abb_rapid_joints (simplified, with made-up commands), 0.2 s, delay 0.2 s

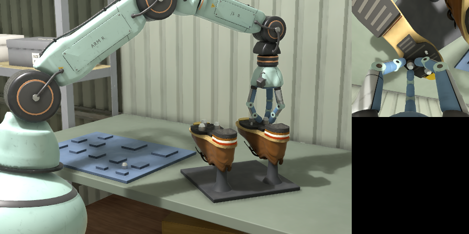R joints 31 41 60 5 70 -108, 530 -317 954, 0 0 -100, 23 97 0, 24, tips 0 -20 146, 17 9 146, -18 10 146. Torso joints 232. Base. Camera -780 -982 1295, 78 59 -23, 60 -80 -1
MoveAbsJ [30.6,41.5,60.1,5.0,70.2,-108.5], v10, fine, tool0;
g_MoveTo 23.8;
Set_thumb [0.0,-20.0,146.3];
Set_index [16.9,9.4,146.2];
Set_middle [-17.6,10.3,146.2];
Set_torso [232.3];
Set_base [0.0,0.0,0.0];

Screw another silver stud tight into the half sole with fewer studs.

MoveAbsJ [30.6,41.5,60.4,5.0,69.8,-157.3], v10, fine, tool0;
g_MoveTo 23.9;
Set_thumb [0.0,-19.2,146.3];
Set_index [16.7,8.8,146.1];
Set_middle [-17.2,10.0,146.1];
